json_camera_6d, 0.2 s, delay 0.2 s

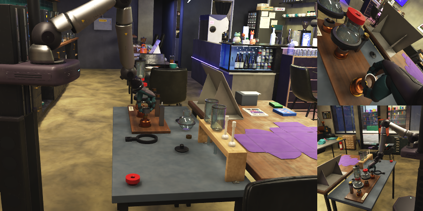R -69 20 1615, -3 97 26, 80 -13 58, 39, tips 15 20 124, 24 73 125, 7 75 125, -10 42 58, -22 41 52. Base. Camera 544, 3 -97 -26
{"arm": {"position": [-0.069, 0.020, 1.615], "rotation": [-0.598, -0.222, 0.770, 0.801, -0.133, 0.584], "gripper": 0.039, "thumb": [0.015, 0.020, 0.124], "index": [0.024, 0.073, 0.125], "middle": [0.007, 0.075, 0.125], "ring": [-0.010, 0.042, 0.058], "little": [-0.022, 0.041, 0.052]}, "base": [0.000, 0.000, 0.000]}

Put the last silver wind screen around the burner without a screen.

{"arm": {"position": [-0.071, 0.026, 1.615], "rotation": [-0.598, -0.222, 0.770, 0.801, -0.133, 0.584], "gripper": 0.023, "thumb": [0.016, 0.032, 0.122], "index": [0.023, 0.067, 0.124], "middle": [0.006, 0.068, 0.124], "ring": [-0.011, 0.043, 0.057], "little": [-0.021, 0.041, 0.051]}, "base": [0.000, 0.000, 0.000]}
